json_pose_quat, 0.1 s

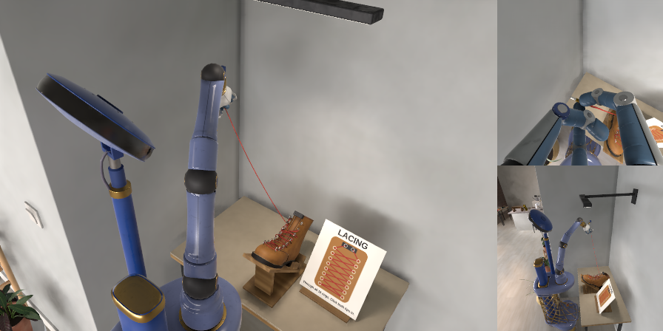R 481 272 1498, 56 36 -75, 11 -92 -36, 14, tips 0 28 99, 8 3 133, -8 3 133. Base. Camera -517 -618 2174, 65 50 -57, 62 -79 2
{"arm": {"position": [0.481, 0.272, 1.498], "rotation": [0.194, -0.935, 0.001, -0.298], "gripper": 0.014, "thumb": [0.000, 0.028, 0.099], "index": [0.008, 0.003, 0.133], "middle": [-0.008, 0.003, 0.133]}, "base": [0.000, 0.000, 0.000]}

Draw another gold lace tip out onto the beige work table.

{"arm": {"position": [0.475, 0.273, 1.487], "rotation": [0.172, -0.936, -0.067, -0.298], "gripper": 0.000, "thumb": [0.000, 0.027, 0.098], "index": [0.004, 0.002, 0.131], "middle": [-0.003, 0.001, 0.130]}}
